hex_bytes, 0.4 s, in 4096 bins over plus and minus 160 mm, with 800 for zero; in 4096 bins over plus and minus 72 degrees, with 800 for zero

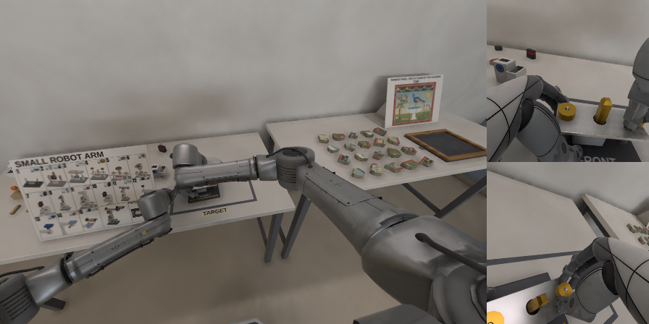R -135 564 532, 0 100 0, 59 0 80, 19, tips 16 33 134, 26 69 135, 7 68 135, -11 46 61. L -224 607 511, 56 73 39, 52 5 -85, 55, tips 13 -18 134, 25 -90 135, 7 -89 135, -11 -44 70. Base. Camera 638, 0 66 75, 100 0 0

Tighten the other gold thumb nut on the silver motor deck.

80080480780080061CC767FC7DB80C80281F7F7800835804800800800800800800800800800676800800800800800800800800800800800800800800800
